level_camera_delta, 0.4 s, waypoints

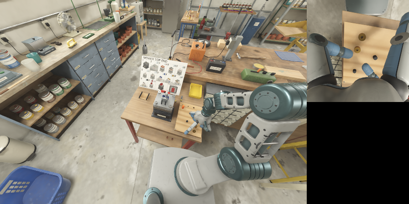R 325 709 327, 0 100 -1, -58 0 82, 38, tips 0 -29 127, 124 0 138, 0 28 127, -124 0 138. Base. Camera 747, 0 80 60, 100 0 0

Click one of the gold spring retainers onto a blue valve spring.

R501517498500500500499t500499500i500500499m500499500r500500499 B500500500
